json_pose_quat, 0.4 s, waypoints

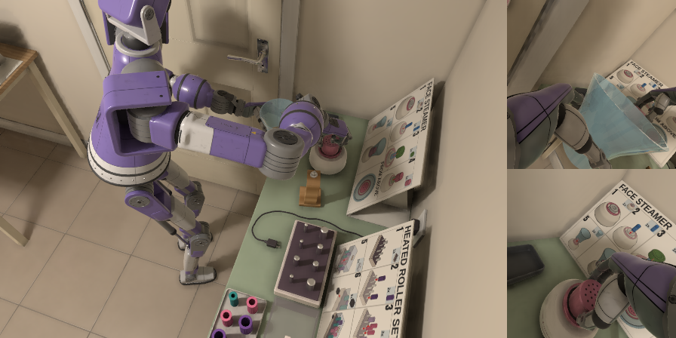R 550 -119 105, 0 -1 -100, 99 -11 0, 51, tips 15 13 124, 24 78 125, 6 79 125, -10 41 57. L 410 35 62, 41 -87 -28, -90 -43 0, 93, tips 15 8 124, 20 -103 125, 4 -97 126, -12 -95 121. Base. Camera 119 -864 1156, 12 56 -82, 97 -25 -2
{"right": {"position": [0.550, -0.119, 0.105], "rotation": [0.004, 0.746, 0.666, -0.001], "gripper": 0.051, "thumb": [0.015, 0.013, 0.124], "index": [0.024, 0.078, 0.125], "middle": [0.006, 0.079, 0.125], "ring": [-0.010, 0.041, 0.057]}, "left": {"position": [0.410, 0.035, 0.062], "rotation": [0.322, 0.676, -0.427, 0.507], "gripper": 0.093, "thumb": [0.015, 0.008, 0.124], "index": [0.020, -0.103, 0.125], "middle": [0.004, -0.097, 0.126], "ring": [-0.012, -0.095, 0.121]}, "base": [0.000, 0.000, 0.000]}

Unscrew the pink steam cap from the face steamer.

{"right": {"position": [0.549, -0.119, 0.105], "rotation": [-0.002, 0.480, 0.877, -0.002], "gripper": 0.035, "thumb": [0.015, 0.015, 0.124], "index": [0.024, 0.077, 0.125], "middle": [0.006, 0.077, 0.125], "ring": [-0.010, 0.042, 0.057]}, "left": {"position": [0.411, 0.035, 0.063], "rotation": [0.320, 0.677, -0.425, 0.508], "gripper": 0.078, "thumb": [0.017, -0.014, 0.128], "index": [0.021, -0.090, 0.128], "middle": [0.004, -0.093, 0.126]}}
